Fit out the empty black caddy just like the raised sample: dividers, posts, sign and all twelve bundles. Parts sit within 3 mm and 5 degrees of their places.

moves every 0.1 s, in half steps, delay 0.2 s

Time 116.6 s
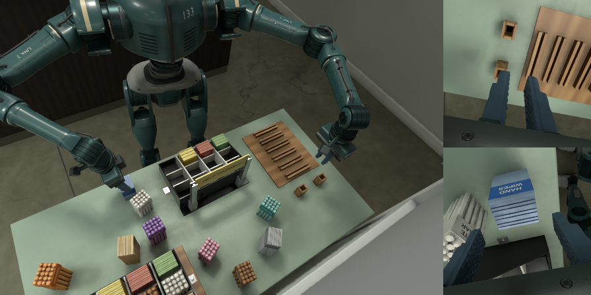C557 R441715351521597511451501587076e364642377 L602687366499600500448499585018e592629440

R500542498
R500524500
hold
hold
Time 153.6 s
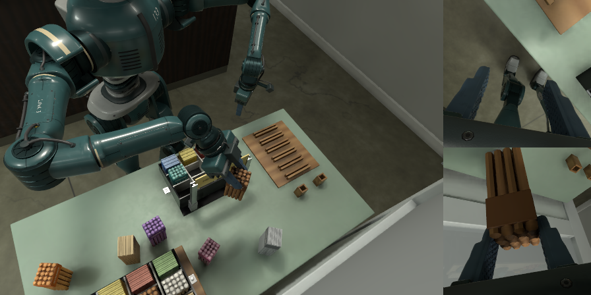C557 R529657334560578484525501597042e427618314 L544712438500600501462501408060e548631507

R478476578500460500500
R478478578502460500500e494486501
R480476578502462500500e500488502
R480476578500462500500e504490502
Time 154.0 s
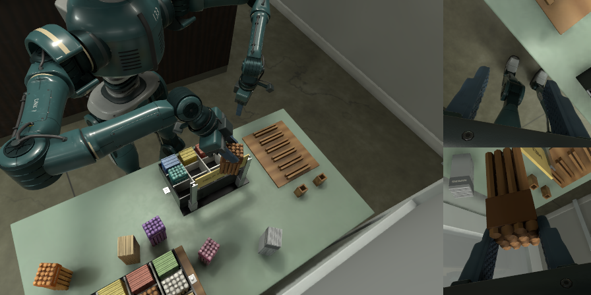C557 R525653349562578500499501600042e425617314 L544712438500600501462501408060e548631507

R478478580500460500500
R478480578500462500500
R476494576500462500500
R479512568500466500500
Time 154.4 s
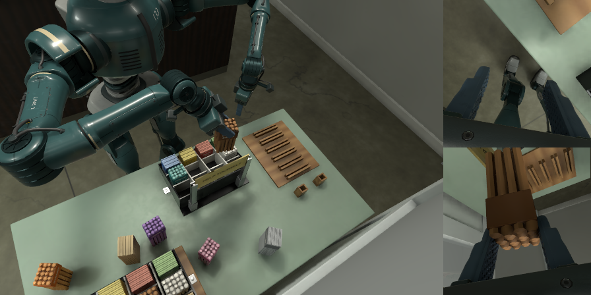C557 R521648366560578517471502596042e426615314 L544712438500600501462501408060e548631507

R485540549502474500500
R491564531502484500500
R495574514
R498570504500498500500
